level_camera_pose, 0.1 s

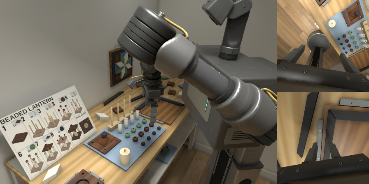R 80 723 1312, -1 100 1, 96 2 -27, 34. L 59 446 677, 0 100 0, -12 0 99, 110. Base. Camera 779, 1 47 88, 100 -3 0
R520681578499600501596502473034 L515611419500600500488500599110 B500500500

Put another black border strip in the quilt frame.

R511680578497600502600502509034 L514611419
